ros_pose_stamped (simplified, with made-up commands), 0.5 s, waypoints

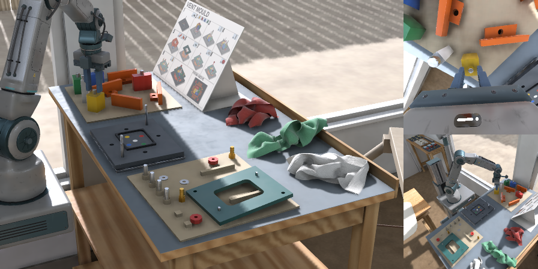R 378 349 932, 0 -1 -100, 64 -77 0, 30. Base. Camera -124 -1539 1674, 38 82 -43, 91 -43 0
pose: {position: {x: 0.3782, y: 0.3488, z: 0.9316}, orientation: {x: 0.940, y: 0.340, z: -0.004, w: 0.003}}
gripper: {position: 0.0300}
base: {forward: 0.0000, left: 0.0000, turn_left: 0.000}

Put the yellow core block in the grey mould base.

pose: {position: {x: 0.3778, y: 0.3487, z: 0.9246}, orientation: {x: 0.941, y: 0.340, z: -0.003, w: 0.003}}
gripper: {position: 0.0000}
base: {forward: -0.0002, left: 0.0000, turn_left: 0.000}
